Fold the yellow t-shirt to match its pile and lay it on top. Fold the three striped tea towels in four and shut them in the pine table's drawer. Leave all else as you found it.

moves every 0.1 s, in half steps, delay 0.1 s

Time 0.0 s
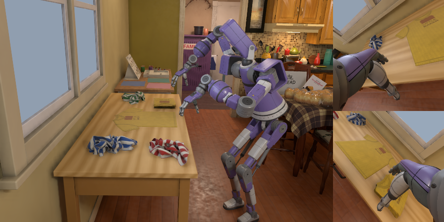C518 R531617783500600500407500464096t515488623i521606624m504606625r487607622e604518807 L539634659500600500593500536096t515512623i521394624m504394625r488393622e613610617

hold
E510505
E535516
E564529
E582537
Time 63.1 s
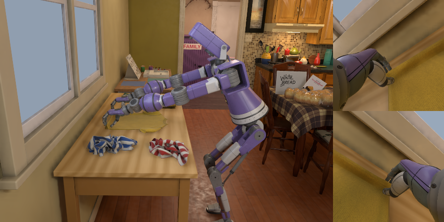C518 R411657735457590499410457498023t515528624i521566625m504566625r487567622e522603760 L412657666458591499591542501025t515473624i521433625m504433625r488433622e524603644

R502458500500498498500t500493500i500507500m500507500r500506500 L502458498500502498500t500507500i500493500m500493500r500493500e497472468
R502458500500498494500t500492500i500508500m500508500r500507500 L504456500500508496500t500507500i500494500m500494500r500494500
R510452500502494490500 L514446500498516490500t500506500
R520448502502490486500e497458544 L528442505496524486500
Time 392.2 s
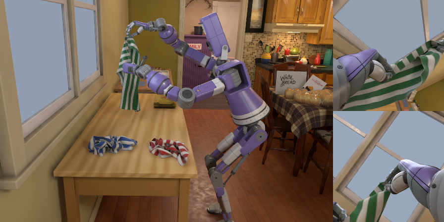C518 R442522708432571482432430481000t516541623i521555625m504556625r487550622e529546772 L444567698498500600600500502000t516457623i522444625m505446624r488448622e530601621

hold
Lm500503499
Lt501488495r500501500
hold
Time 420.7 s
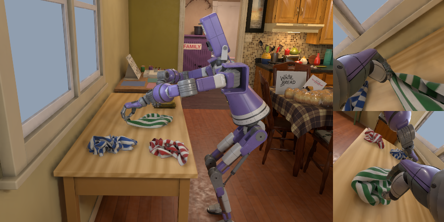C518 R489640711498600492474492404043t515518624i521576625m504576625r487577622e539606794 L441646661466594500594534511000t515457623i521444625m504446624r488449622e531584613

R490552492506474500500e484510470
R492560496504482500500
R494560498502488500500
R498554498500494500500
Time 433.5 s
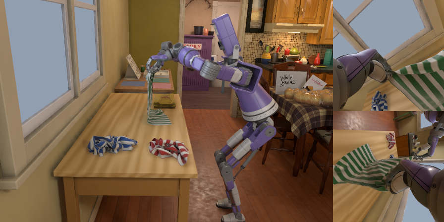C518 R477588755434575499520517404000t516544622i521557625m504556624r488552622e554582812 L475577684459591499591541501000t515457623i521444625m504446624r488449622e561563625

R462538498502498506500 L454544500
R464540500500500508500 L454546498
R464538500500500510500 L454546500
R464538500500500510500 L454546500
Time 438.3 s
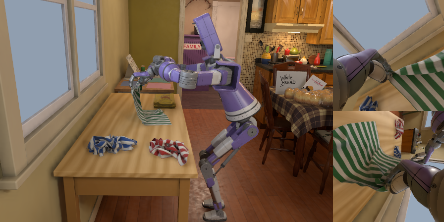C518 R458608755423564499518520404000t516544622i521557625m504556624r488552622e537596825 L451602684459591499591541502000t515457623i521444625m504446624r488449622e532574619

R534500504 L534502504 B517501501
R536500504 L536500502e510494490 B517501500
R534500500 L532500502e508492492 B517501500
R532498502e520490518 L532498502 B516501500
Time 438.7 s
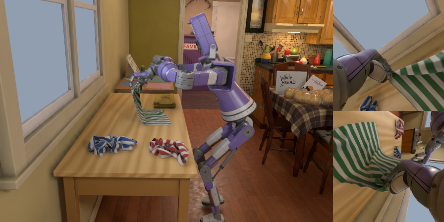C518 R458608755423564499519520404000t516544622i521557625m504556624r488552622e534595828 L451602684459591499591541502000t515457623i521444625m504446624r488449622e527574616

R530500502 L530500504 B516501500
R530498502500502500500 L530498502 B515501500
R530502502 L528502502 B514500501
R526500502 L526500502 B513500501
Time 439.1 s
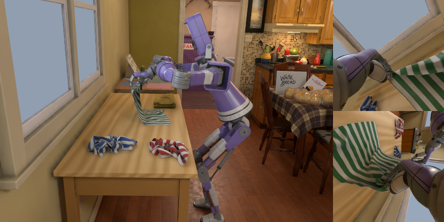C518 R457608755423564499518520404000t516544622i521557625m504556624r488552622e531594831 L450602684459591499591541502000t515457623i521444625m504446624r488449622e521574614

R526500502 L526500502500502500500 B512500500
R522500502 L522500502 B511501500
R520500500 L520500500 B510501500
R518500500 L518500500 B510501500
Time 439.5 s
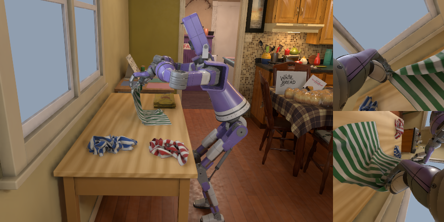C518 R458608755423564499518520404000t516544622i521557625m504556624r488552622e530593833 L451602684459591499591541501000t515457623i521444625m504446624r488449622e518574612

R516500502 L518500502 B509500500
R514500502 L516500502 B507500500
R512500502 L512500500 B506500500
R512500500 L510500500 B505500500
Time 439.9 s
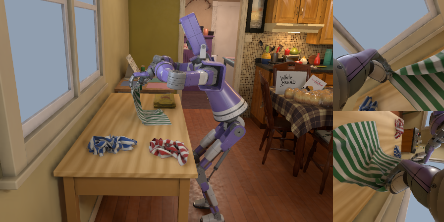C518 R457608755423564499518520404000t516544622i521557625m504556624r488552622e528592834 L451602684459591499591541501000t515457623i521444625m504446624r488449622e515574612

R510500500 L508500500 B504500500
hold
B501500500
hold
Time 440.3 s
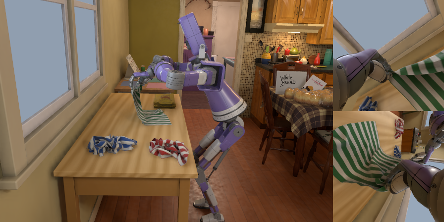C518 R457608755423564499518520404000t516544622i521557625m504556624r488552622e528592835 L450602684459591499591541501000t515457623i521444625m504446624r488449622e514574612

L502500500
R500500500 L500500500
hold
hold
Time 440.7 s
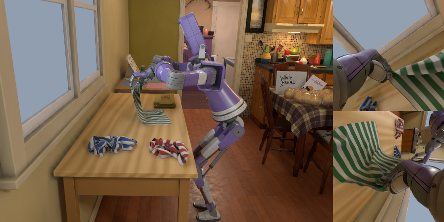C518 R458608755423564499518520404000t516544622i521557625m504556624r488552622e528592835 L451602684459591499591541501000t515457623i521444625m504446624r488449622e514574611

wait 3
R492508498 L490508498
R482518496500500498500 L480516498
R470530494498502496500 L466528495
R462538493498502496500 L458534493502498500500
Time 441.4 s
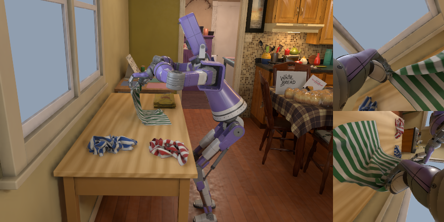C518 R455611754424565499518520404000t516544622i521557625m504556624r488552622e526594833 L448604684459591499591541501000t515457623i521444625m504446624r488449622e514576612

R456542493498502496500 L452538491
R456540491 L452538493
R458540491498502496500 L454540493500498500500
R458540493498502496500 L456538493e488512512
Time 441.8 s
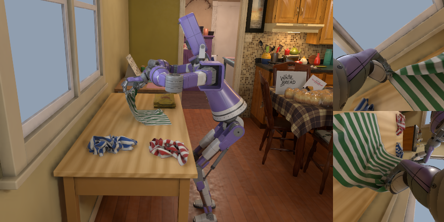C518 R447619753426567499517518403000t516544622i521557625m504556624r488552622e521599829 L438611682459591499591541502000t515457623i521444625m504446624r488449622e512580614

R456540493498502496500 L454540493
R456540493498502496500 L454538493502498500500
R458538493 L456540493
R458540495498502496500 L456540495
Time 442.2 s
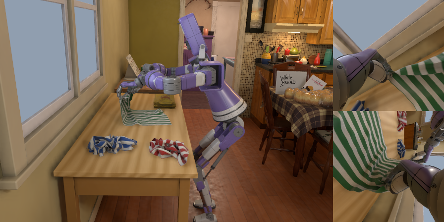C518 R438627752428570499517516403000t516544622i521557625m504556624r488552622e517603824 L429620681460592499591540504000t515457623i521444625m504446624r488449622e509583616

R458540495498502496500 L456540495500498502500
R458538495496502494500 L456542493
R458538493496502494500 L456542493502498500500e486514520
R456538495498504494500 L456542495502498500500
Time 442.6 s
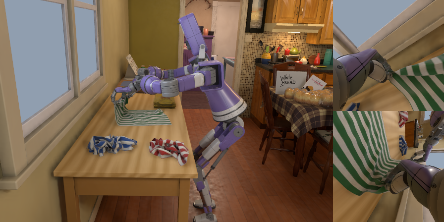C518 R430635751430572499516514402000t516544622i521557625m504556624r488552622e513606820 L421627680459591499591541505000t515457623i521444625m504446624r488449622e507587619

R456538495498504494500 L456538495
R456538495498504492500 L458544495500498500500
R456538495498502492500 L458542495
R456536495498502494500 L458542497502498502500
